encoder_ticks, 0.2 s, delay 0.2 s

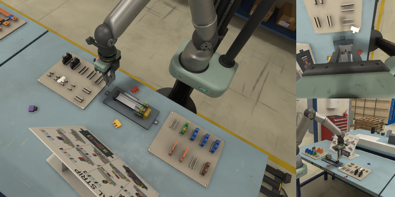R joints 60 22 30 112 -14 49 -112, 414 -265 127, 0 0 -100, -100 0 0, 37. Torso joints 474. Base. Camera 816 75 840, -48 -17 -86, -51 85 12
2732,2301,2388,3321,1883,2611,770,37,474,0,0,2048

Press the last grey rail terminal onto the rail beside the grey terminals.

2647,2233,2424,3394,1916,2601,880,27,474,0,0,2048
